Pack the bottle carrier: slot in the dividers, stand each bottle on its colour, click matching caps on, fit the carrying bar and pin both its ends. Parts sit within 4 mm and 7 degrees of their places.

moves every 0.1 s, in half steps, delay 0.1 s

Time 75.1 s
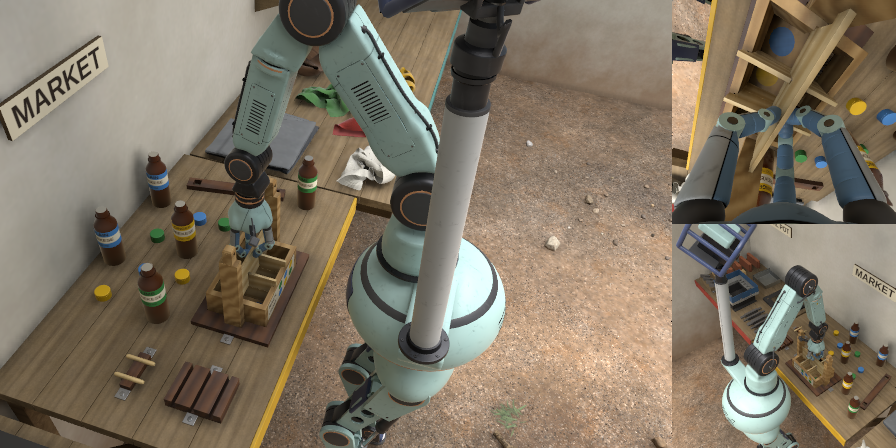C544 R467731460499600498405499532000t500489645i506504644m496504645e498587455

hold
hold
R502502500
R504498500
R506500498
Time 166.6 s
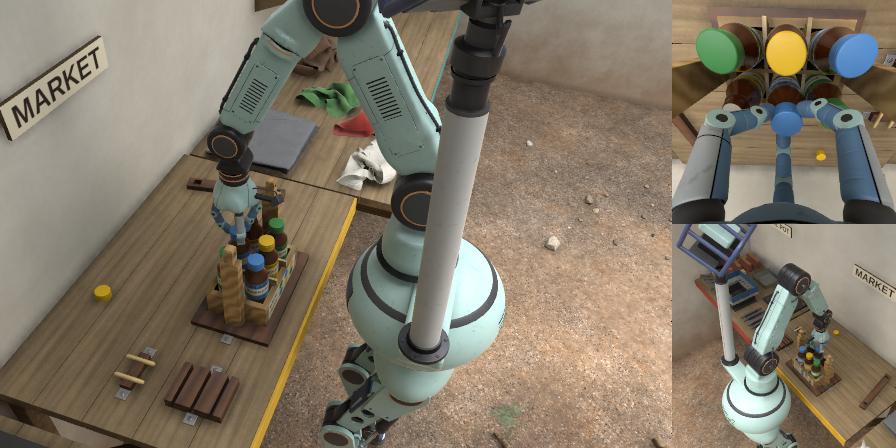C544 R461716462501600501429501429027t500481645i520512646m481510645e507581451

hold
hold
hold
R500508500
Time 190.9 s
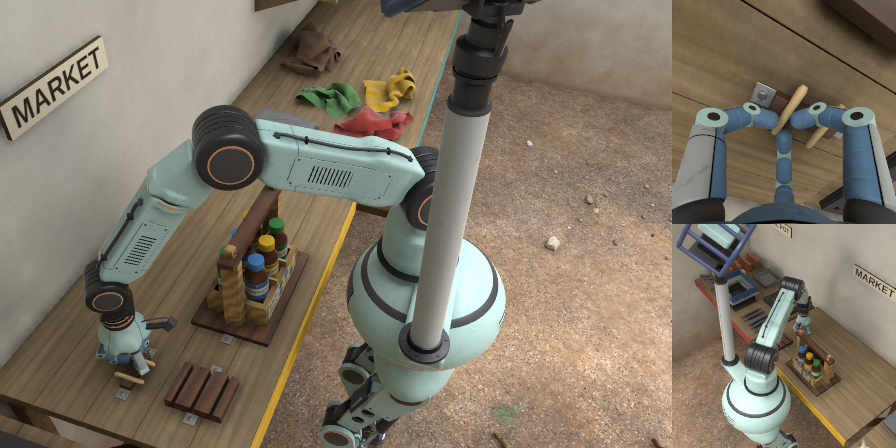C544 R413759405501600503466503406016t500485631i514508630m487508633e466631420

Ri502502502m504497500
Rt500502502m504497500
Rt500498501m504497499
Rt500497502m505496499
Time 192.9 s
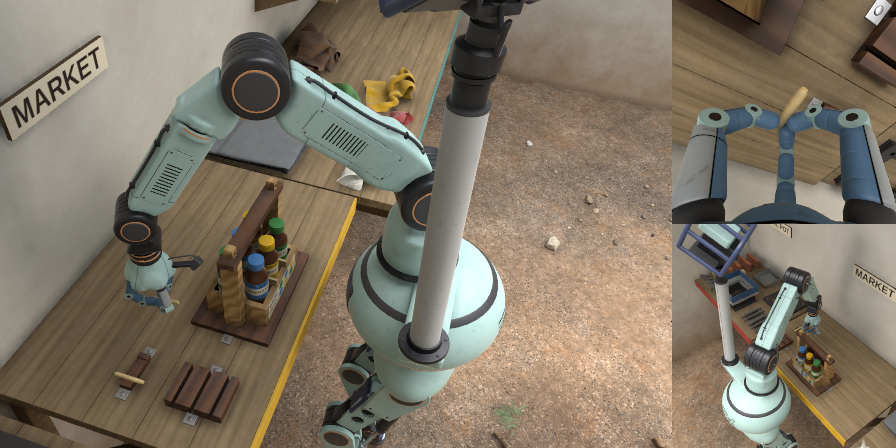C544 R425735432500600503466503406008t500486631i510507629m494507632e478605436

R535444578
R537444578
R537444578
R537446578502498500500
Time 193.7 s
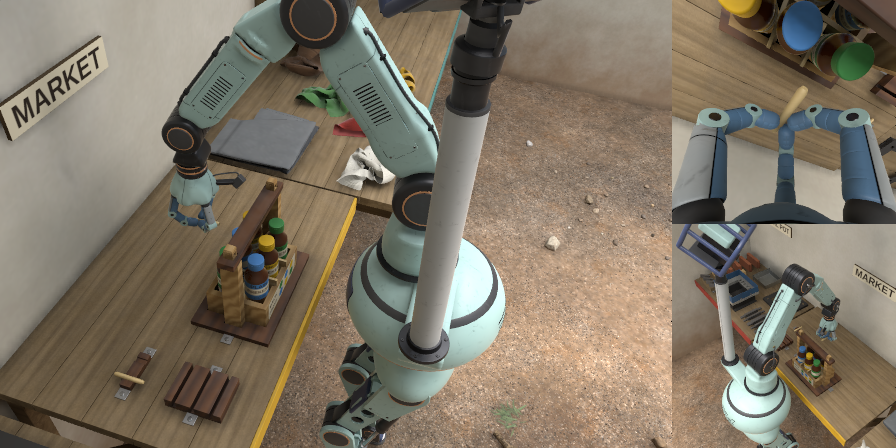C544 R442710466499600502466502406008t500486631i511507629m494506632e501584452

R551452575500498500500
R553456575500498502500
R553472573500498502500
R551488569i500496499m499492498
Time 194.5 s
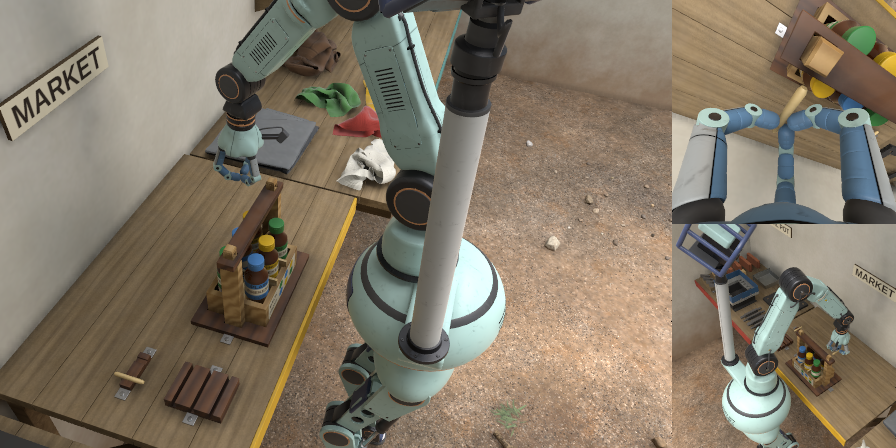C544 R460704490496600501468499405008t500486631i511506630m494506632e515579460

hold
hold
R498500500500500504500
R498500500502500510500
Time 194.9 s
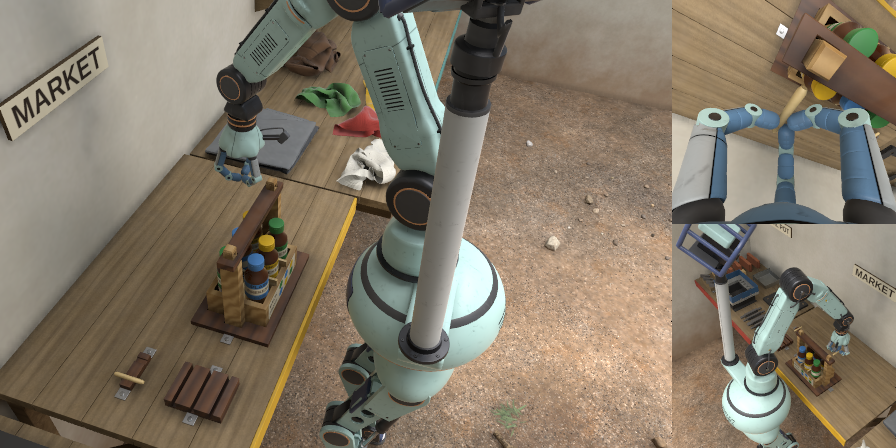C544 R460704490495600501468499405008t500486631i511506630m494506632e515578460

R500500498504502512500
R498500498504502512500
R498502498504502510500
R498500500502502510500
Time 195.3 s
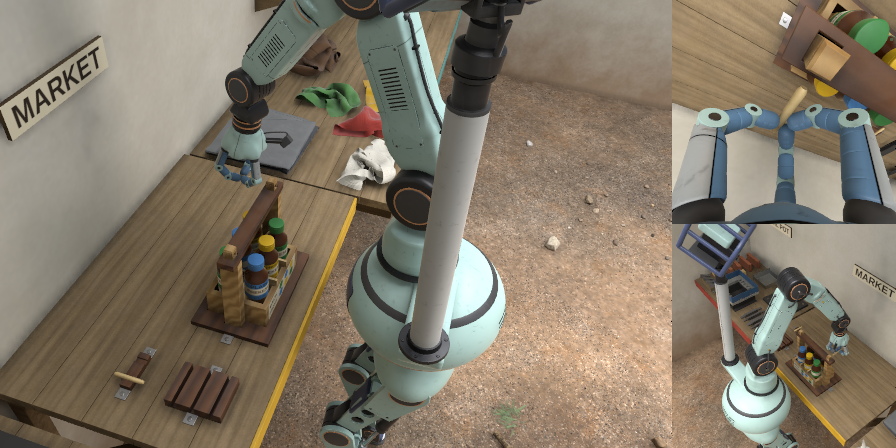C544 R459704490486599504467499406008t500486631i511506630m494506632e517577459

R500500500502502506500
hold
R500500500500500500500
hold
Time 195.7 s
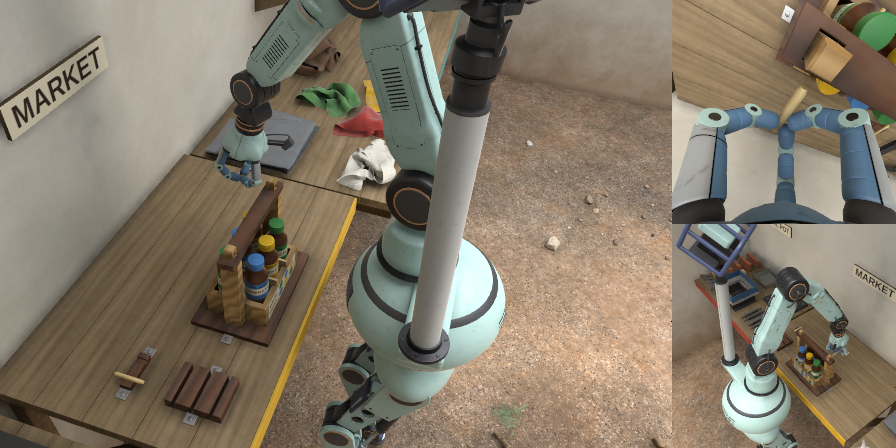C544 R459704490483598505466499406008t500486631i511506630m494506632e518577458

hold
R506502498
R510502496
R512500496500498500500
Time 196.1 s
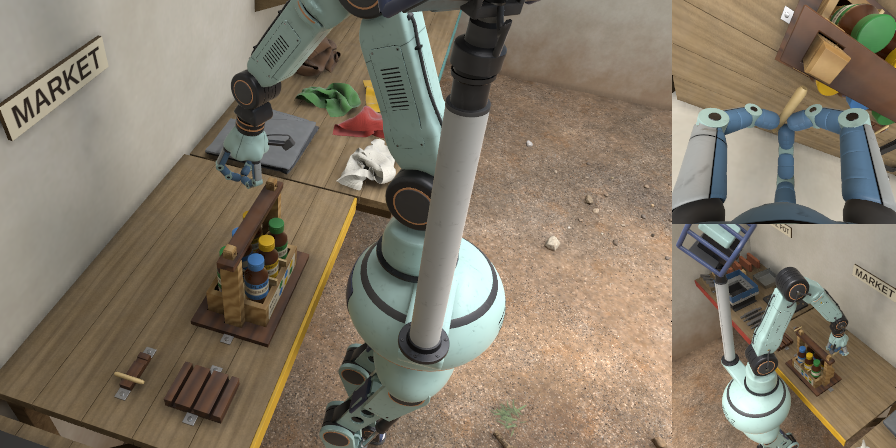C544 R460704490483598505466499406008t500486631i511506630m494506632e518576458

R512500496
R510504496
R508506498
R508504498
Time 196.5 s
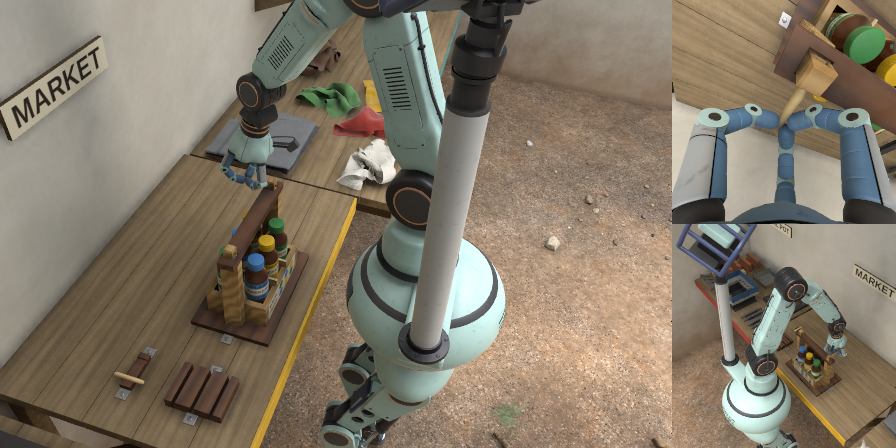C544 R462705489483598505467499406008t500486631i511506630m494506632e520576458

R510500496
R514500496
R516500496
R510500498
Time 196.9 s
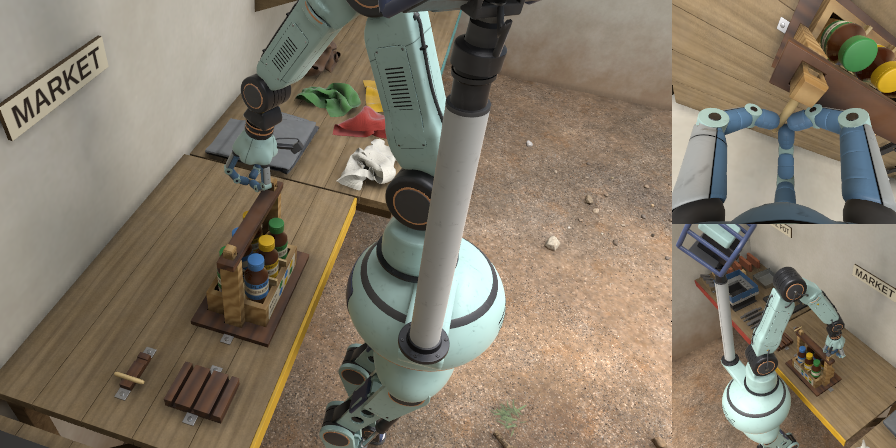C544 R465705488483598505467499406008t500486631i511506630m494506632e521575457

hold
R500500500
hold
hold
R506500498
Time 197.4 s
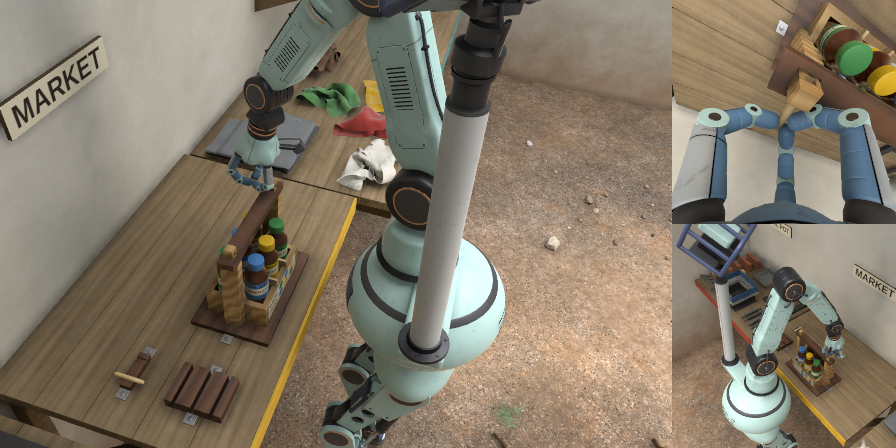C544 R466705488483598505467499406008t500486631i511506630m494506632e522575457

R512500496
R512500496
R508500498t500505497i500497500m499495499
R504500498t500502499i500499500m500498500
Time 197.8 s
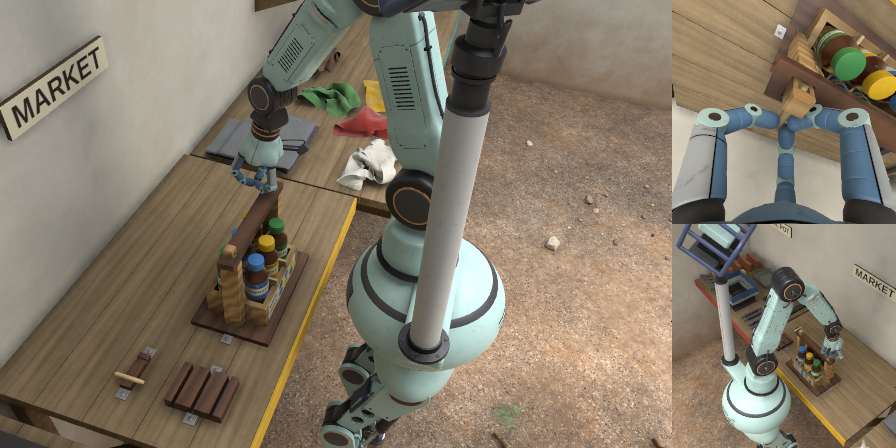C544 R468705488483598505467499406008t500486631i511506630m494506632e523575456

R502498500t500499500i501501500m499501500
Rt500496500i503502500m497502500
R500500500
Ri502501500m495502500
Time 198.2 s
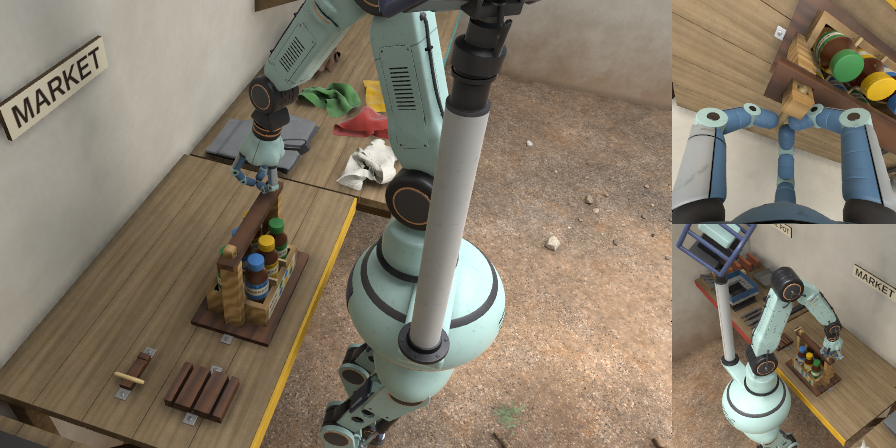C544 R468704488483598505467499406012t500484631i513507630m493507632e523574456

Rt500500501i501500501m493502500
Rt500500501i501500502
Ri501501502m495501500
Ri501501502
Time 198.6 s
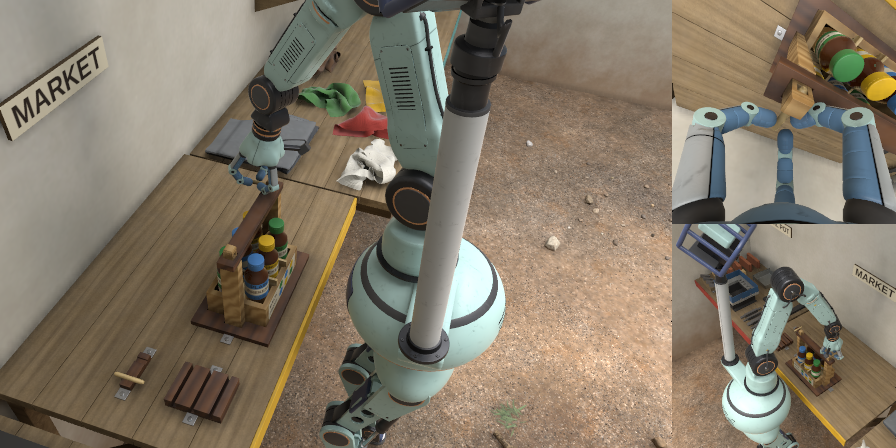C544 R468704487483598505467499406019t500482632i515508632m486509632e523574456

R496500500
R480500506
R466502510
R464502510498504498500m500499500
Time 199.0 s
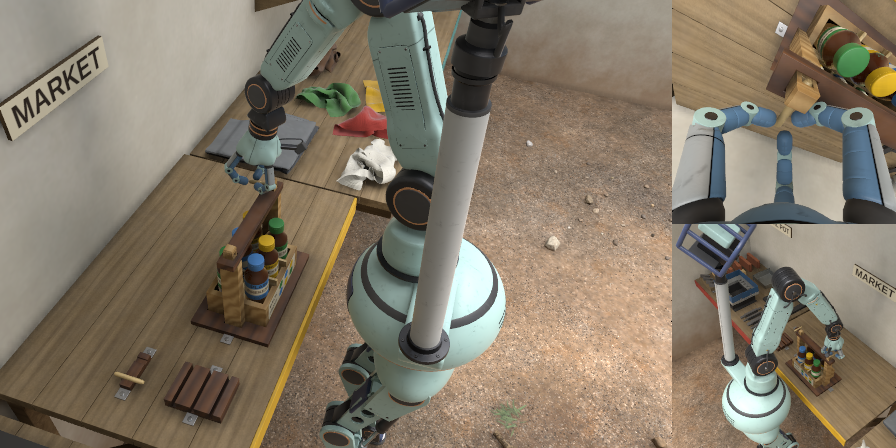C544 R465704488483598505467499406020t500482632i515509633m485510632e522575457

R470502506498508496500
R480502500498510494500
R488502496496512494500
R492502496496512494500
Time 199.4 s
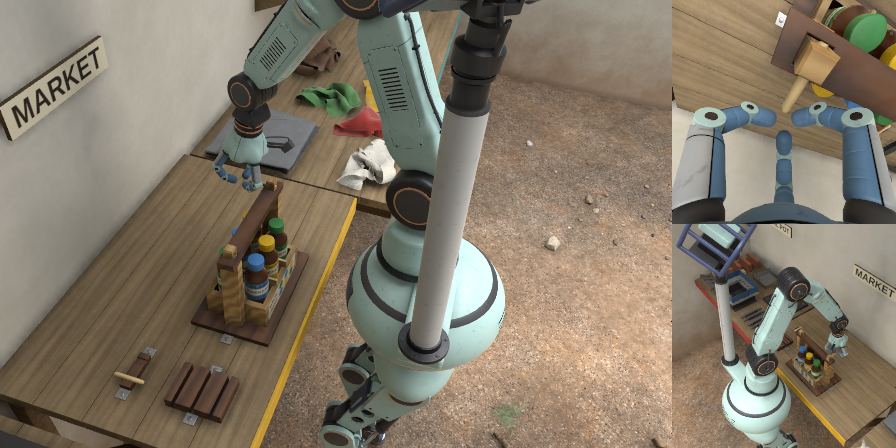C544 R459705489488599504460499408020t500482632i515509633m485509632e516577459

R494504496496512492500
R494504496496512492500
R494502496496512494500
R496502494496510492500
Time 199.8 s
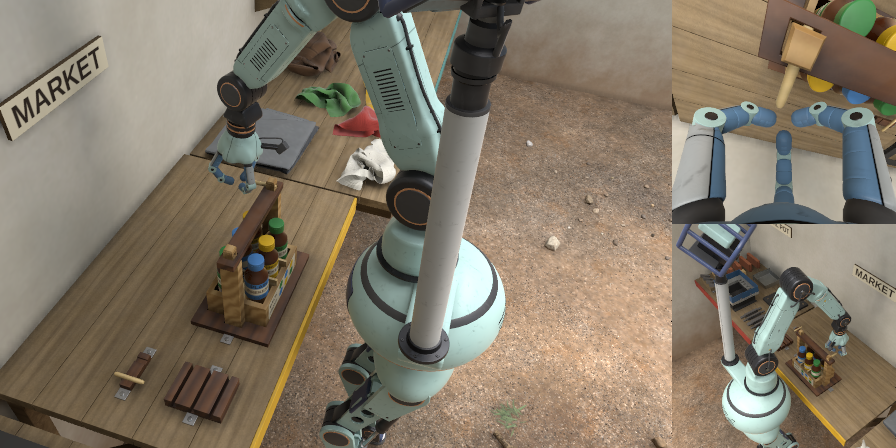C544 R458706488493600502453498412020t500482632i515509633m485509632e514579459

R498504494498510492500
R498504496498510494500
R500502496498510494500
R508500494
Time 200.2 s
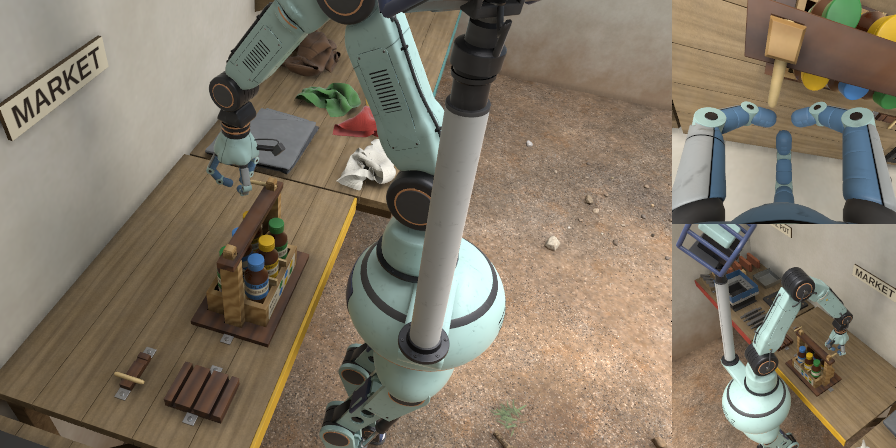C544 R458706487499600500445500416020t500482632i515509633m485509632e511580460

R518500494
R520500494
R518500494
R516500494
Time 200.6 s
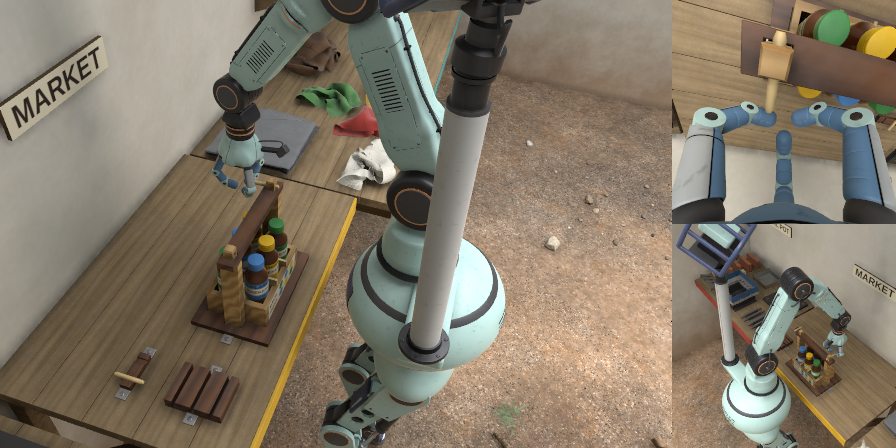C544 R462706485499600500445500417020t500482632i515509633m485509632e513579459

R514500496
R510500498
hold
hold
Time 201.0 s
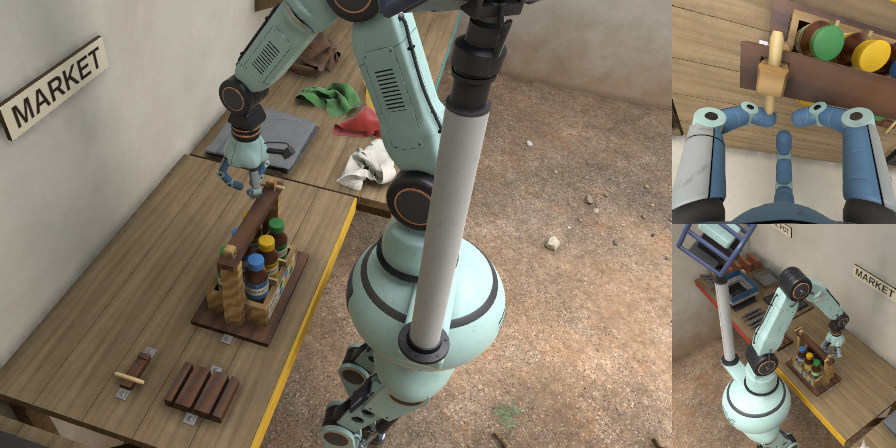C544 R464706485499600500445500417020t500482632i515509633m485509632e514578458

R500500500
hold
R498494500
R490478504
R484464500t500498500i502501500m498501500
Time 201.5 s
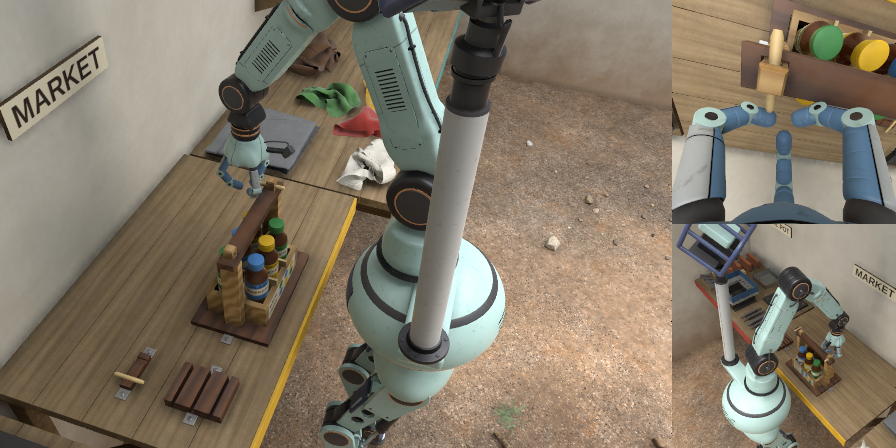C544 R464705485500600500445500417020t500482632i515509633m485509632e515578458

R480458486500498500500
R472464466500494500500
R459480440500490498500
R449498423502490498500
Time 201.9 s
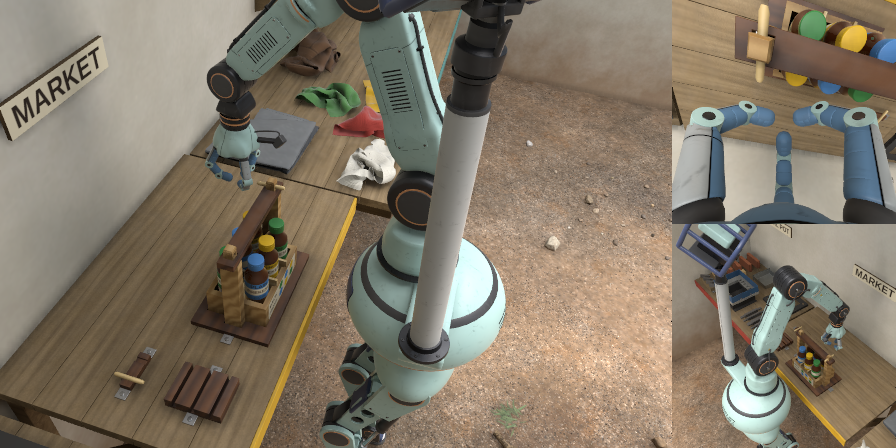C544 R457697478500600500448500414024t500480632i517510633m483510632e517577454

R447514415502490500500
R449524413500490500500
R451530413500492500500
R453536415500492500500
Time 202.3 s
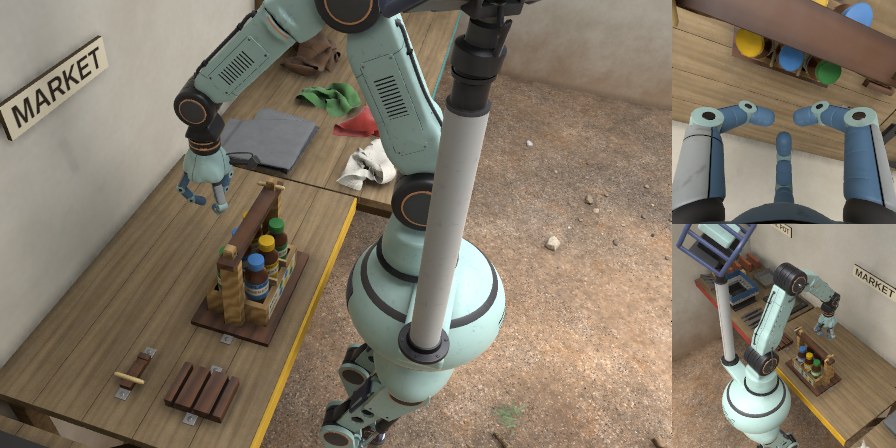C544 R445701459501600502454502411024t500480632i517510633m483510632e508580449

R455542418500492500500
R457546420500494502500
R457548422498496502500
R459552424498496500500
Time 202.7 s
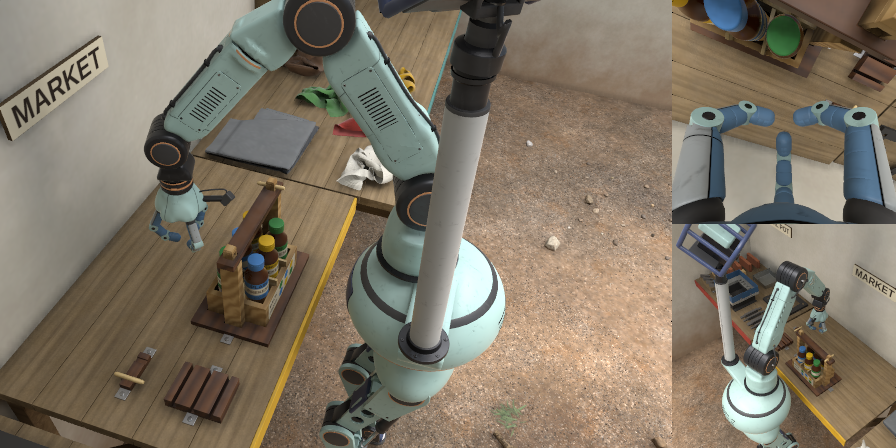C544 R435711441501600503459503409024t500480632i517510633m483510632e496587442

R461556426500496500500
R461558426500496502500
R459560424500496502500
R461560426500496500500
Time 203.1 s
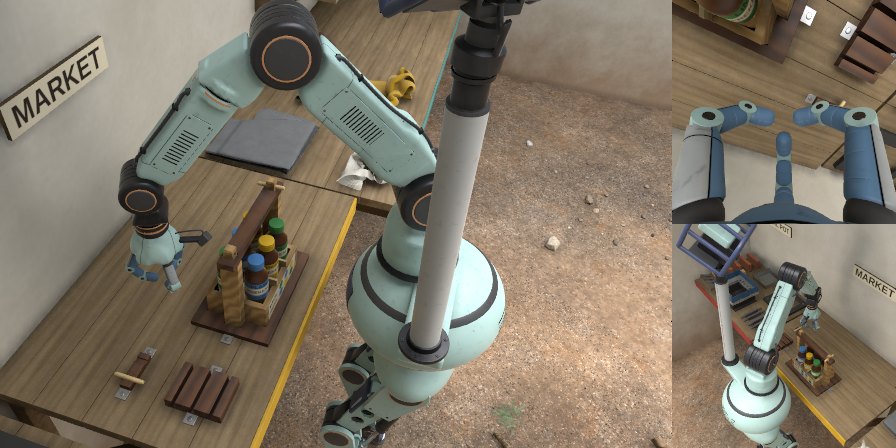C544 R426724424501600503461503408024t500480632i517510633m483510632e484599433

R463560428
R461564428498496502500
R463564430
R463562432500498502500
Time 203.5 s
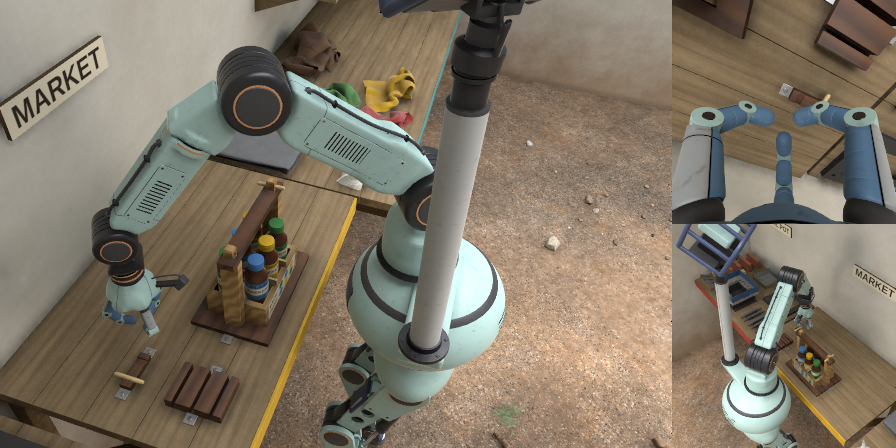C544 R417738408501600503464503407024t500480632i517510633m483510632e474613423

R465562436500496500500
R471558444
R478548460500498502500
R488534476500498502500
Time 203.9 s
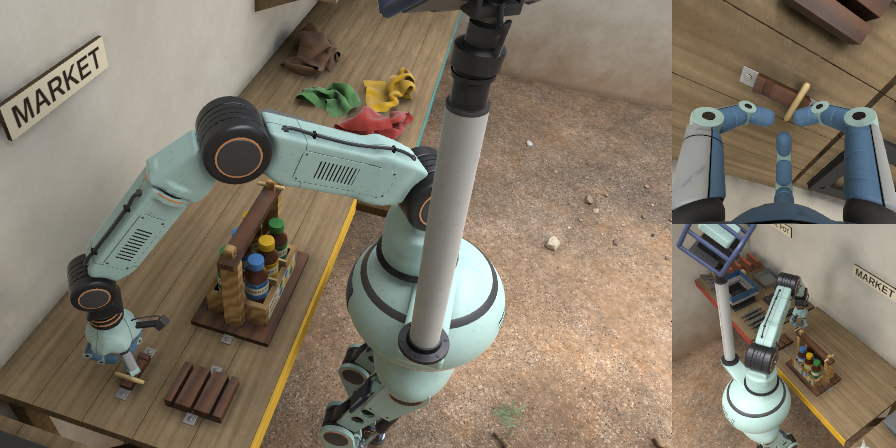C544 R411749397502600504465504406024t500480632i517510633m483510632e469625417

R494516490
hold
hold
R498518502
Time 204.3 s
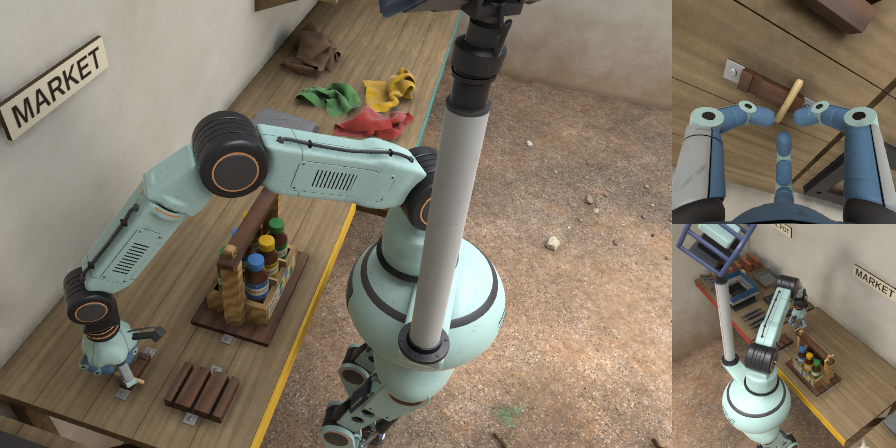C544 R410752395501600504466504406024t500480632i517510633m483510632e468630414

R498538500
R498540500
R498530500
R500516500
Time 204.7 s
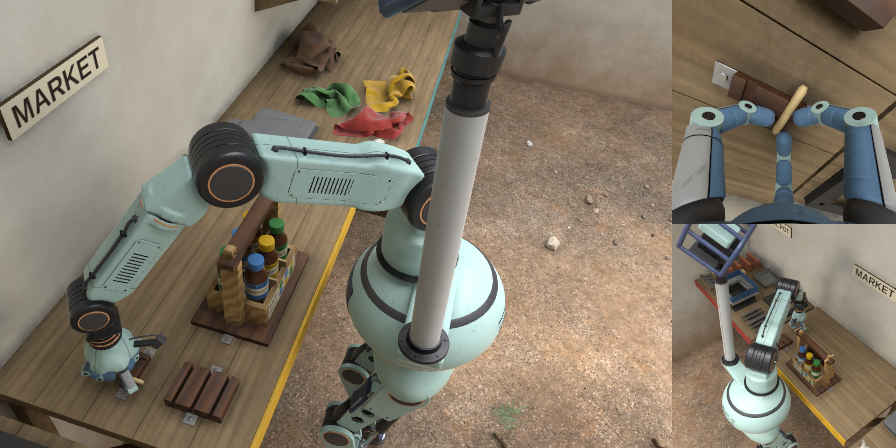C544 R409759395501600504466504406023t500480632i517509631m483510632e466635414

Rt500505501i497499502m504498500
R500512502500500500500t500504501i498499502
R500512502
Rt500502501i500501502m504498500
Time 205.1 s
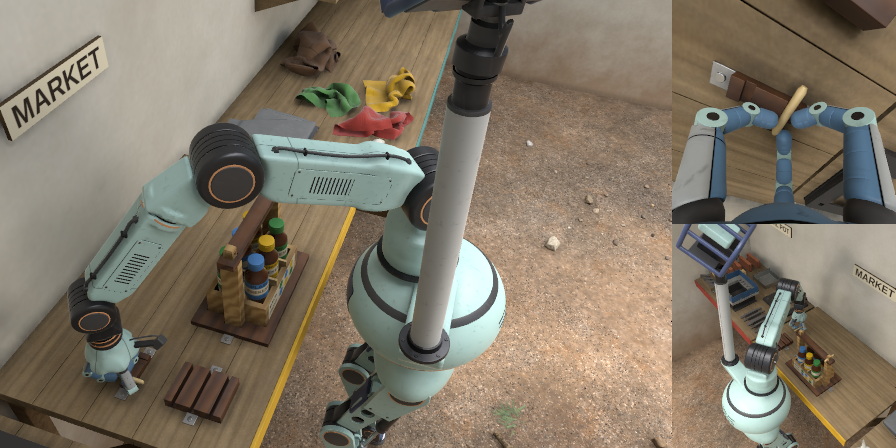C544 R410759395501600503466503406017t500485631i515508630m486509632e466635414

Rt500502501i502502502m504497500
Rm504497500
Rt500502502m504497500
Rt500502502i502502503m505496500
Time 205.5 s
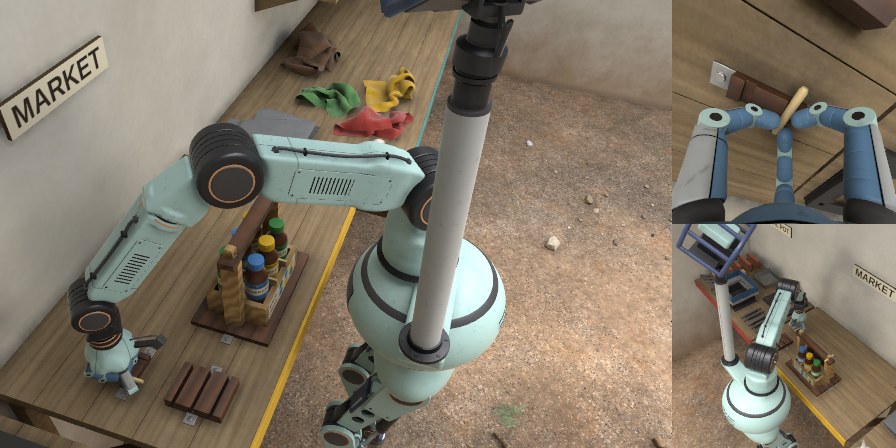C544 R409759395501600503466503406014t500487631i515508630m489508633e466636414

Rt500497502i502502503m505496499
Rm505495499
Rm503496498
Rt500501501i500501501m502496497
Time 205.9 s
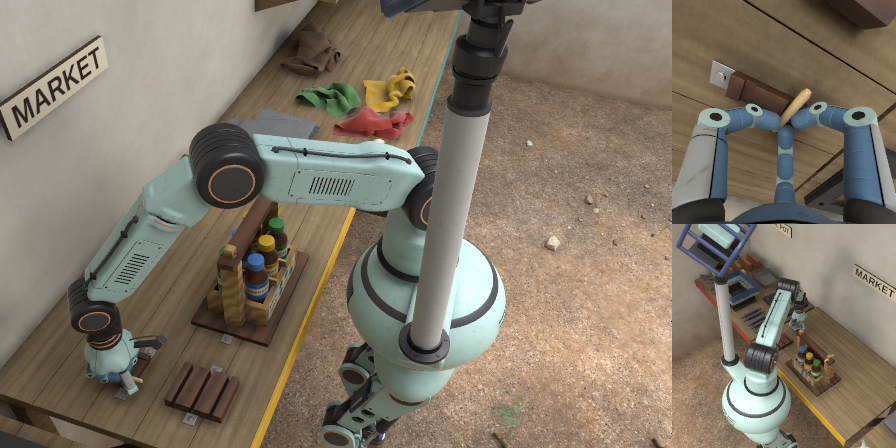C544 R409759394501600503466503406011t500486631i515508630m493506634e466636414

Rt500504499i497499500m504495495
Rt500505498i494498498m506494493
Rm506493494
R500502502t500504499i497497499m504492495
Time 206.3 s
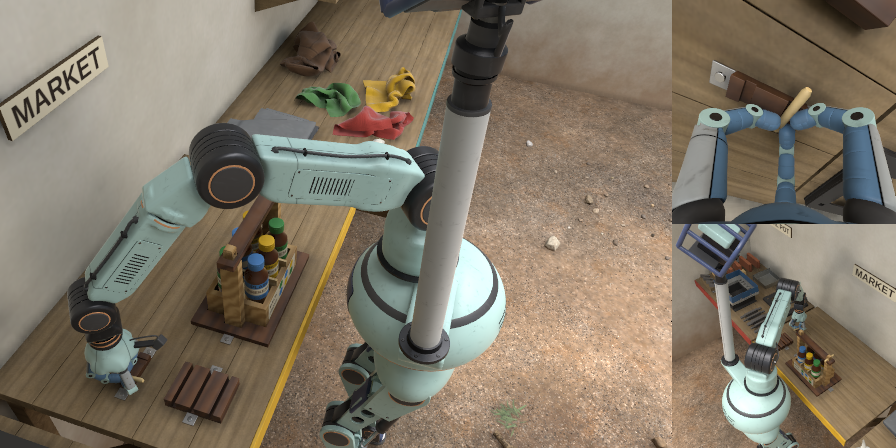C544 R409759395501600503466503406009t500487630i512508629m495508632e466636414

R500490500
R502480502
R506472506
R514456516m501492497
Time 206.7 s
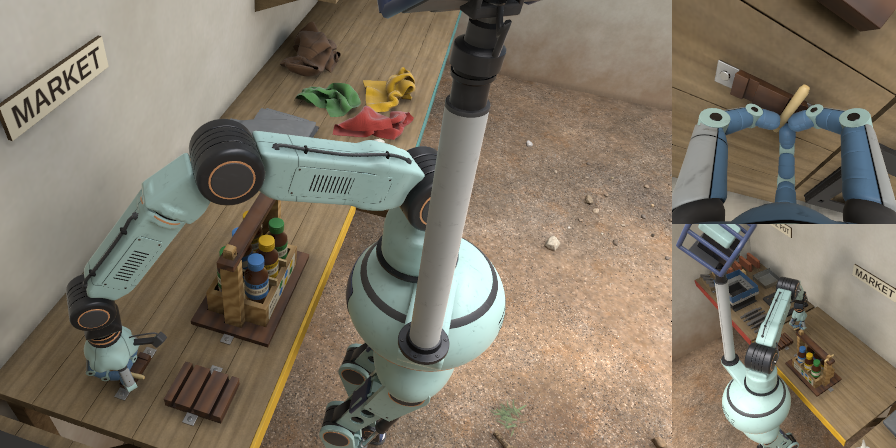C544 R410755395501600503466503406007t500487631i511507629m496507632e467632415

R522440528
R530426540500500500500
R537420548t500505497i500497499m500491497
R539416552500500500500
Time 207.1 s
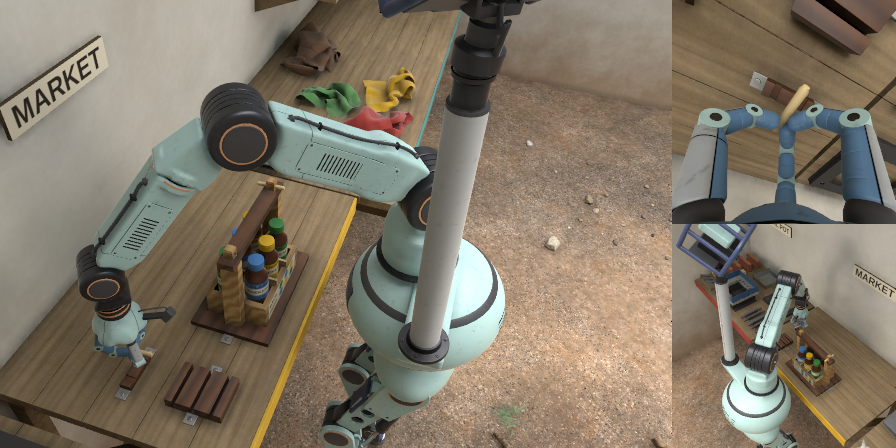C544 R416740404500600503466503406007t500487631i511507629m496507632e473615420

R541416552
R541418552500498500500
R541418552
R541418552
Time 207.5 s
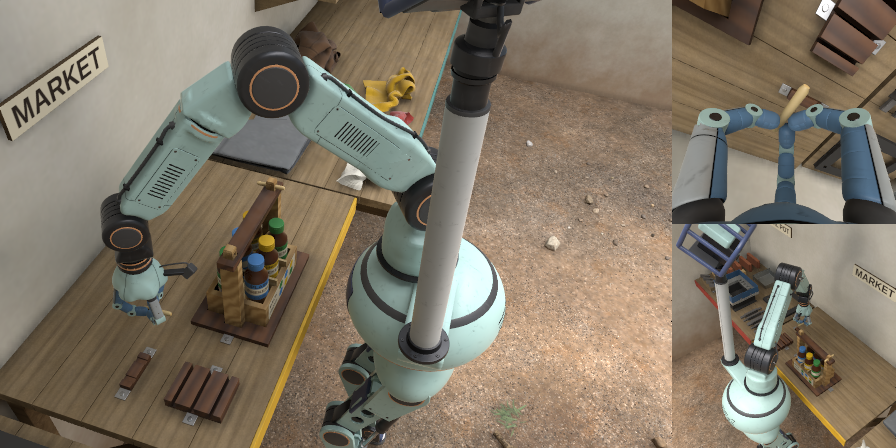C544 R424724414499600503467502406008t500486631i512507629m495506632e482602427

R541420554500500498500
R541422556500500500500t500506496i501497500m499491498
R543428558500500500500
R547446561498498502500
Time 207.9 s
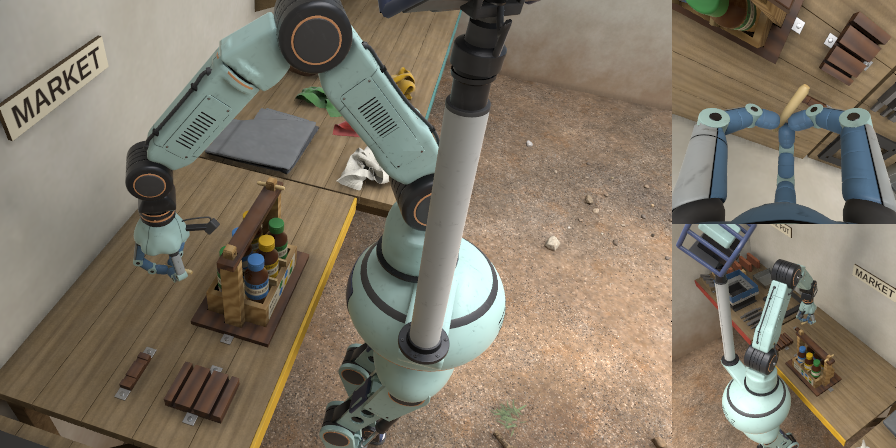C544 R435705427498600502467501406008t500486631i512507630m495506633e500585436

R547468559498498502500
R536496544500498502500
R522518526500498502500i500496498m499492497
R508518510
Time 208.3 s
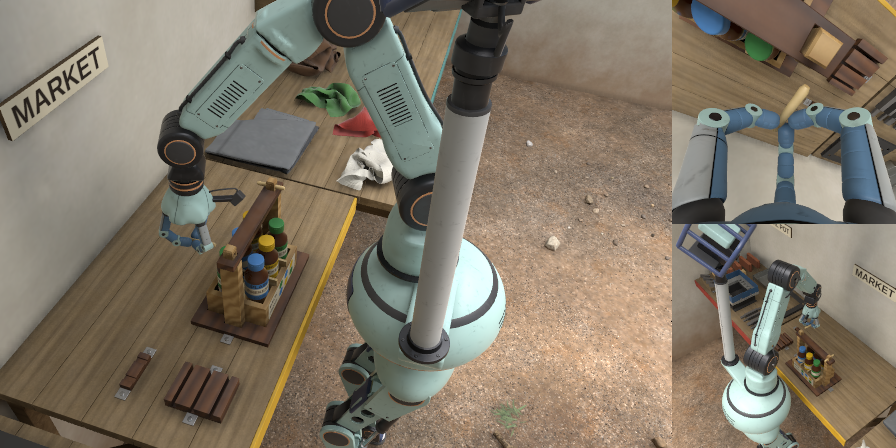C544 R443703437496600501469499405008t500486631i513506630m495506633e508580441

hold
hold
hold
R502502498500500502500
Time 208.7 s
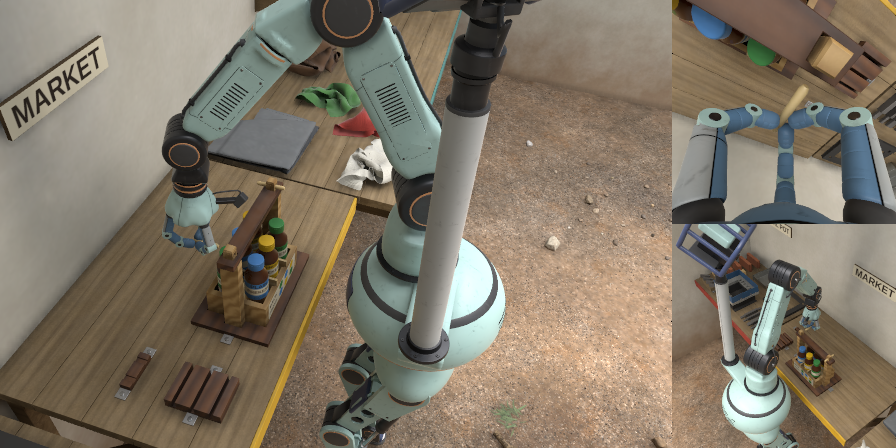C544 R443704437496600501469499405009t500486631i513506630m495506633e507580441

R504502498502500506500
R506500496502502508500
R506498496502502508500
R506500496502500508500
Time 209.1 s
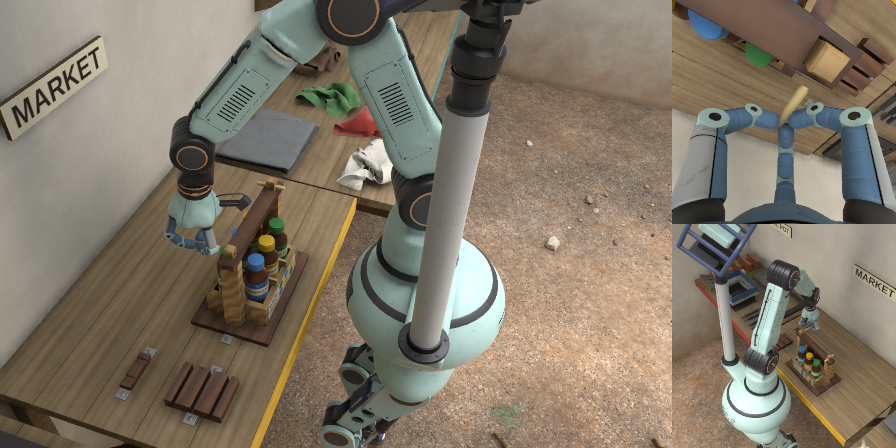C544 R444704437491600502468499405009t500486631i513506630m494506633e509579441

R506502496502500506500
R506500498502502506500t500507495m500493498
R506500498502500508500
R508504496
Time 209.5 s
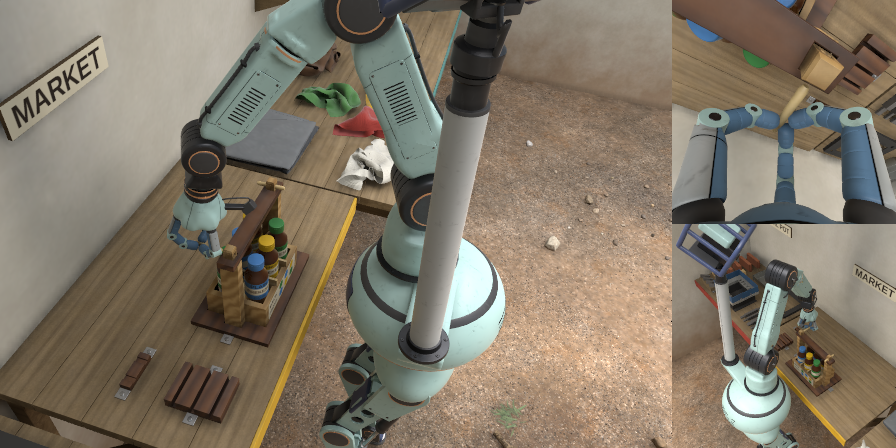C544 R446704436485599504468499405009t500486631i513506630m494506633e512577440

R506506498
R508504498
R510502498
R514500496
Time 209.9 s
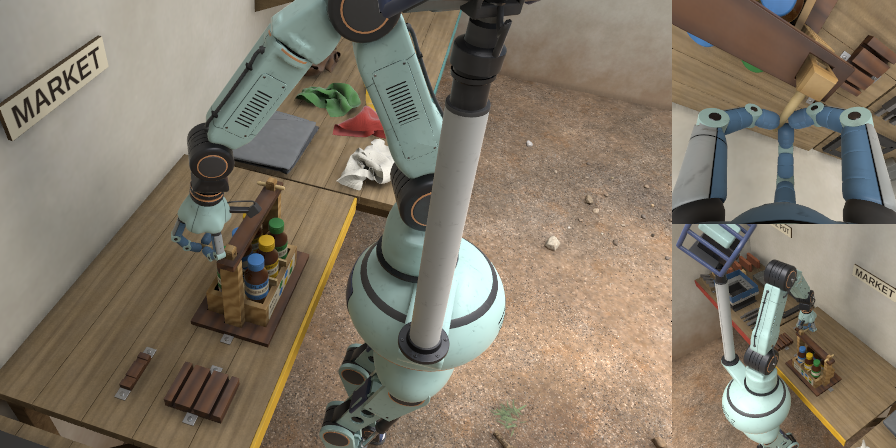C544 R447705436485599504468499405009t500486631i513506630m495506633e513577440

R514500494
R510500496
hold
hold
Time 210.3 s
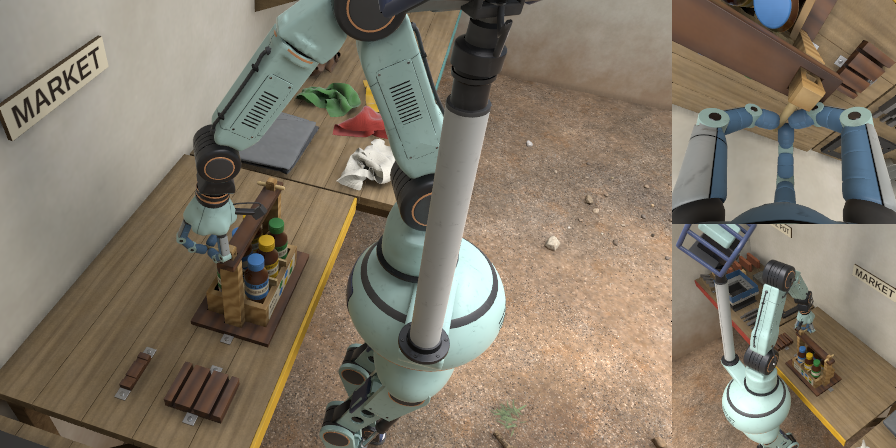C544 R450705435485599504468499405009t500486631i513506630m495506633e514577440

hold
R506500498
R512500496
R512498496
R510500498t500505496i499497498m501496498
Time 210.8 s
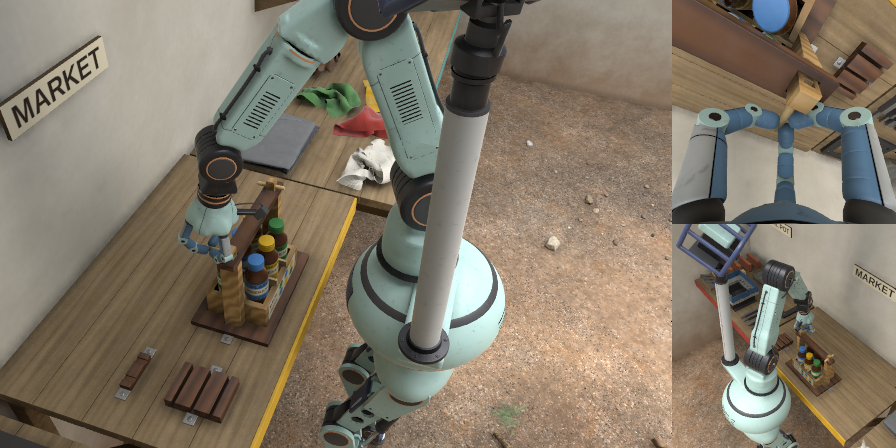C544 R451705434485599504468499405009t500486631i513506630m495506633e516576440

R504500500t500502499i500499500m500498500
R500498500t500499500i501501500m499501500
Rt500497500i503502500m497501500
Rt500496500m496502500
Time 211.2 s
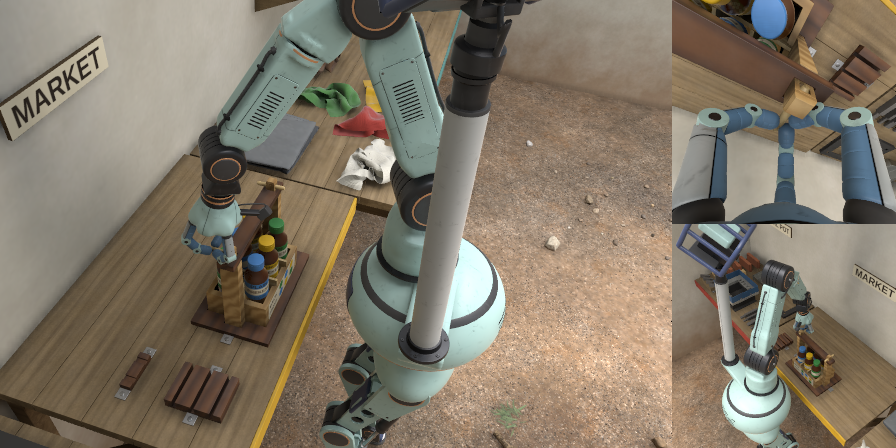C544 R452704434485599504468499405010t500485631i514507630m494506633e516576440

Rt500497500i503501500
Rt500499500
Rt500501500
hold
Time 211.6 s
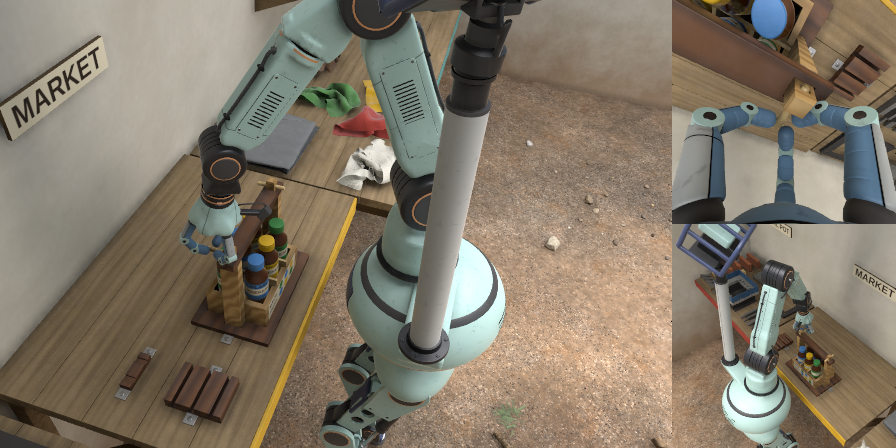C544 R452704434485599504468499405016t500483631i517508630m491508633e516576440

hold
R498500500
R482500506
R466502510500502500500m497501499
R464502508500506498500t500499501i498500502m494502500
R470502504498508496500m494501500
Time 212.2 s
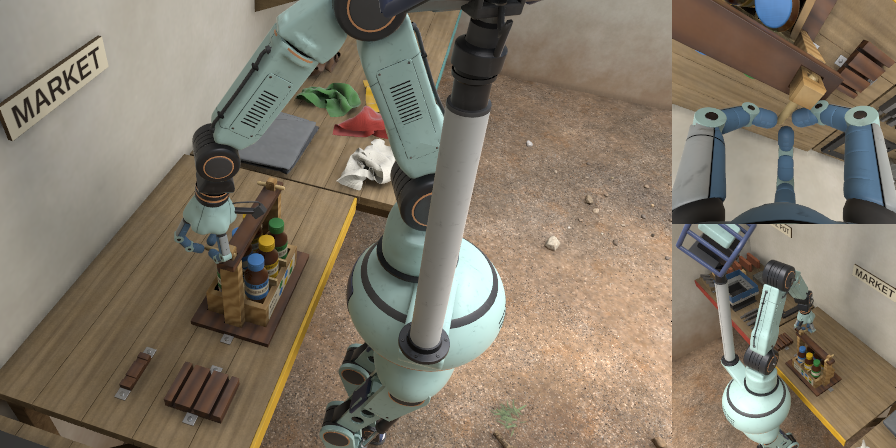C544 R447705435485599504467499406017t500483631i517508630m490508633e512578440

R480504500496510494500
R488504498496512494500i499501501
R492502496498512494500
R494502494498512492500i500501500
